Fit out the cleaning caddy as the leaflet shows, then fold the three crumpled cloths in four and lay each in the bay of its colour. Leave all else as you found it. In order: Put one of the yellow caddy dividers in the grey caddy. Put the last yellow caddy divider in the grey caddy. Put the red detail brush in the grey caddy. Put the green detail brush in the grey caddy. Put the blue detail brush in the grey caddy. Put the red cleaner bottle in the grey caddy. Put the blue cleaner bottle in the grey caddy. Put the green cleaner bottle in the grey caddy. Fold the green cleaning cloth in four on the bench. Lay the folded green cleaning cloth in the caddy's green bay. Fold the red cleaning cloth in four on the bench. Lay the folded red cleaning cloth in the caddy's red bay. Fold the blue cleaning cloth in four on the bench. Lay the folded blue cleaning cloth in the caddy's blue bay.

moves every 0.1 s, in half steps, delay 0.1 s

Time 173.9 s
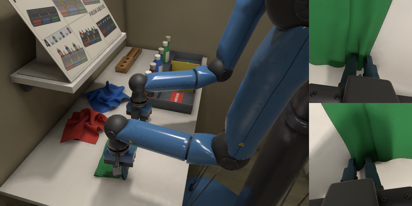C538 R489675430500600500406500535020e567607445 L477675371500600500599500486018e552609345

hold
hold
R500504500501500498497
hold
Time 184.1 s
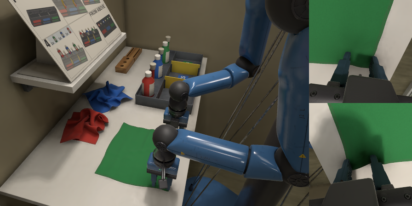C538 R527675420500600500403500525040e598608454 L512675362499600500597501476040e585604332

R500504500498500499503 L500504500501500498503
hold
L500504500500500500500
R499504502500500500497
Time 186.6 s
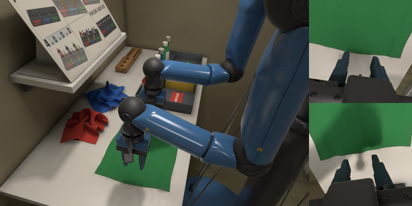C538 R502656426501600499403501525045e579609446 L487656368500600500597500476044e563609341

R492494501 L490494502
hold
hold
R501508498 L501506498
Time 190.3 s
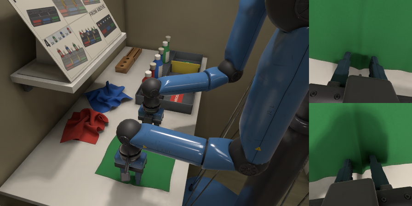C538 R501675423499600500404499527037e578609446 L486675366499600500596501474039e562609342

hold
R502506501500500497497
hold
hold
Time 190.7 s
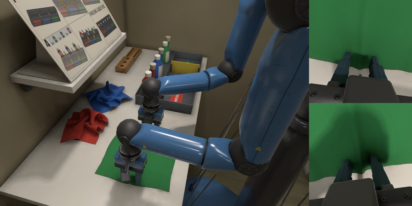C538 R501675423500600500404500527040e577609446 L486675366499600500596501474039e562609342

R502506501500500500509
hold
hold
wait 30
R503506500500500500496 L500504500501500498496
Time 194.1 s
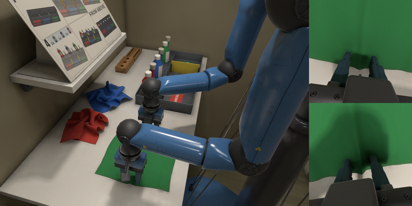C538 R501675423500600500404500527038e578609446 L486675366499600500596501474039e562609342

hold
hold
R502506501
R502506501501500498497
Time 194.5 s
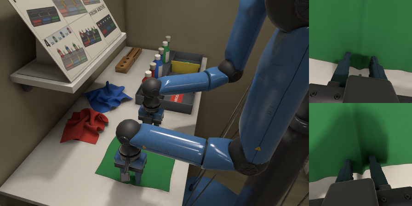C538 R502675423500600500404500527035e578609446 L486675366500600500596500474036e561609342

L500504500498500499497
hold
hold
R502506501498500499496 L500504500500500500496
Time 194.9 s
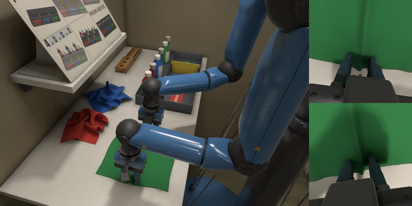C538 R501675423500600500404500527032e578609446 L486675366500600500596500474033e561609342

hold
hold
R502506501500500500496 L500504500500500500496
hold
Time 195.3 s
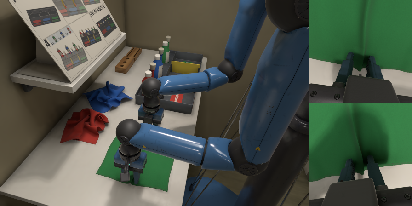C538 R501675423500600500404500527025e578609446 L486675367500600500596500474025e561609342

R502506501501500498497 L500504500500500500497
hold
hold
R502506501500500500496 L501504498500500497496
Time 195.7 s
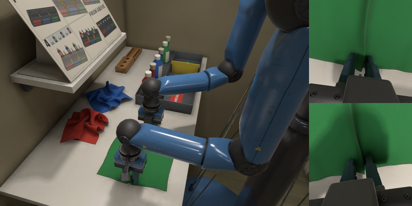C538 R501675423500600500404500527022e577609446 L486675367499600500596501474023e561609342

hold
L500504500500500500500
R502506501500500497496 L500504500500500500496
hold
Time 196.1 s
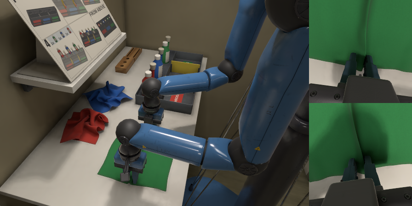C538 R501675423500600500404500527015e578609446 L486675367500600500596500474015e561609342

R502506501500500500497 L500504500500500500497
hold
hold
R503506500501500498497 L501504498498500499497
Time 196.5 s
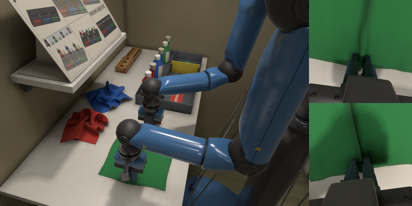C538 R501675423500600500404500527013e578609446 L486675367499600500596501474013e561609342

R503506500501500498497 L500504500498500499497
R502506501498500499497 L500504500500500500497
hold
hold
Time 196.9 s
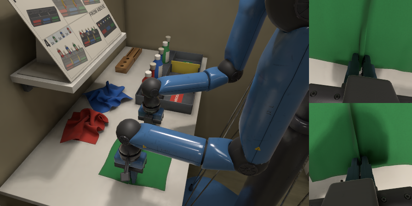C538 R501675423500600499404500527007e578609446 L486675367499600500596501474011e561609342

R502506501501500498500
R502506501501500498497
hold
hold
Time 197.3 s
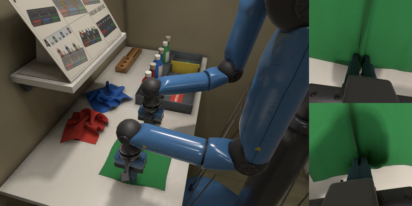C538 R501675423500600500404500527004e577609446 L486675367499600500596501474010e562609342

hold
hold
R502506501501500498506
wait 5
R502500501500500500500 L500498500
R502492501 L500490500
R502478501502500501500 L499476502502502501500
R499464502502500504500 L499464502502502504500
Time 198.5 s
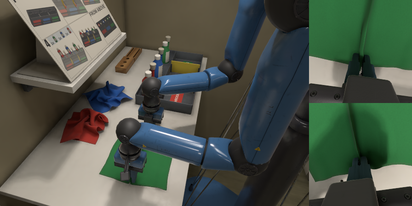C538 R501674423500600500404500527004e578609446 L486674367499600500596501473010e562609342

R500454500501502506500 L499454502501500506500
R500448500502502507500 L497448500501500506500
R499446502503502505500 L493446502502502507500
R496448502502504507500 L488448505502504507500
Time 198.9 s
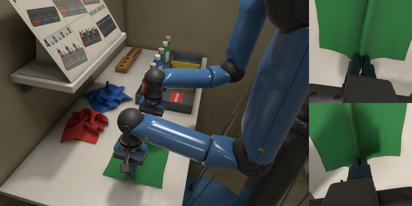C538 R501663423495600501404495528004e580609447 L485663367495600501596505473010e563609341

R495450503504506508500 L482450509504508508500
R493452505504508508500 L478450511504510508500
R492454506504510508500 L474454512502510510500
R491456505504512511500 L470458514502510510500
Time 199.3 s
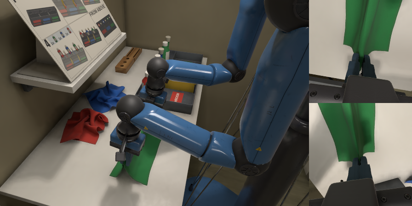C538 R500652424489599504406488533004e581609447 L481652369489599504594512467010e562609342

R489462507504512511500 L466464519504512508500
R488470508504514508500 L461468522505514509500
R484478510504516508500 L457476524505516509500
R484482510504516508500 L455482525504516508500
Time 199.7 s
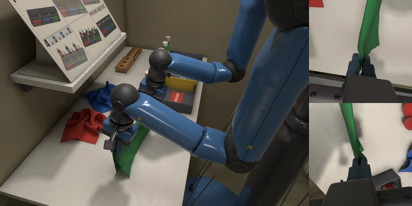C538 R498644426482598508411481542004e580609446 L473644373482598508589520459010e557609343

R485486508505514507500 L458486525502514507500
R488488508503512505500 L465488520503512505500
R492492506502510504500 L476490514503510505500
R495494503502506504500 L485494508502506504500
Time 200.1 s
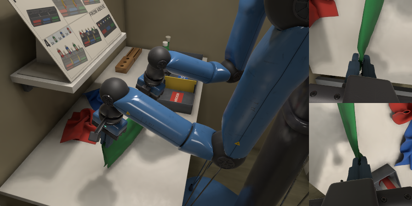C538 R495641428479597513417475550004e579609446 L464641378479597513583525450009e550609346

R499496502502502501500 L493498505
hold
R500500500
hold
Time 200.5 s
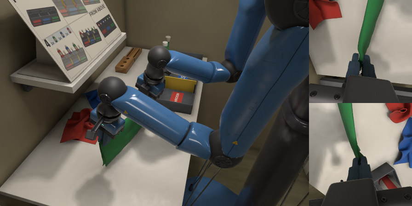C538 R494641428478597514418474551004e578609446 L463641379478597513582526449009e548609346

hold
hold
hold
hold
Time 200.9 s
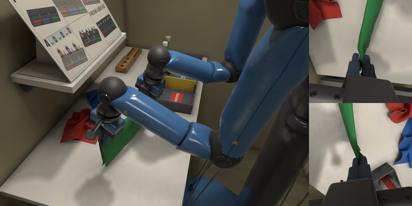C538 R494641428478597514418474551004e578609446 L463641379478597513582526449009e548609346

hold
hold
hold
hold
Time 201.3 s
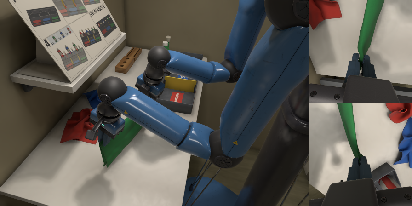C538 R494641428478597514418474551004e578609446 L463641379478597513582526449009e548609346

hold
hold
hold
hold
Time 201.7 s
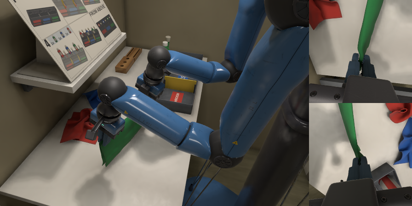C538 R494641428478597514418474551004e578609446 L463641379478597513582526449009e548609346

hold
hold
hold
R497500503 L499498502
R494500508 L499500504
